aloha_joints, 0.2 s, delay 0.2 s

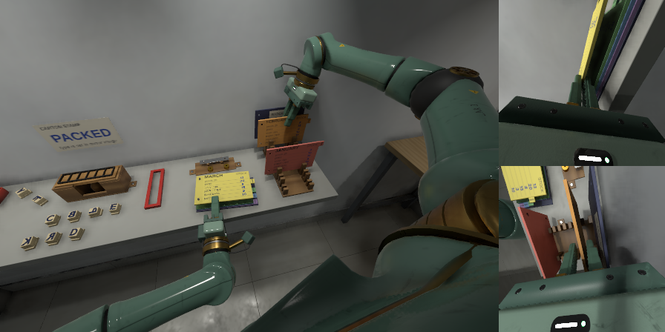R joints 98 67 -89 74 -106 101 -94, 524 -452 169, 10 27 -96, 94 -34 0, 18. L joints 52 3 -105 89 104 86 -11, 451 -133 39, 91 -43 0, 0 0 -100, 4. Torso joints 336. Base. Head -33 46. Camera 134 -45 513, 58 -38 -72, -55 -83 0
[0.899, 0.056, -1.826, 1.546, 1.814, 1.508, -0.187, 0.04, 1.713, 1.169, -1.556, 1.299, -1.855, 1.765, -1.645, 0.17, 0.336, 0.000, 0.000, 0.000, -0.584, 0.799]

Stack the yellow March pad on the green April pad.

[0.888, 0.050, -1.833, 1.515, 1.802, 1.498, -0.157, 0.00, 1.712, 1.169, -1.556, 1.299, -1.855, 1.764, -1.645, 0.17, 0.336, 0.000, 0.000, 0.000, -0.583, 0.799]
